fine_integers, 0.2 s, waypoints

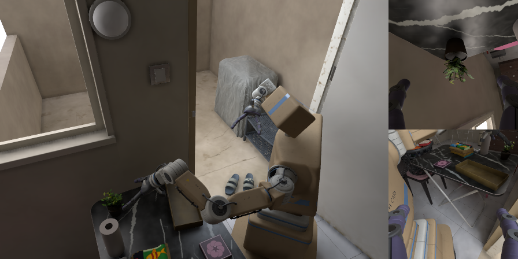R 288 -80 890, 6 88 -47, 99 -13 -10, 126, tips 0 -74 146, 0 74 147. L 657 465 811, 73 18 -66, -23 97 0, 126, tips 0 75 146, 0 -74 147. Camera 122 1077 1742, 29 -74 -60, -93 -38 1
28836,-7974,88965,-16956,-13986,-9121,12610,0,-7437,14613,0,7362,14674,65710,46487,81121,-2707,22789,1227,12610,0,7454,14603,0,-7407,14654

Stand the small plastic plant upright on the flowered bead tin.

28866,-7983,88691,-16965,-14003,-9115,12610,0,-7436,14613,0,7360,14675,65658,46476,80859,-2705,22812,1232,12610,0,7458,14600,0,-7410,14652
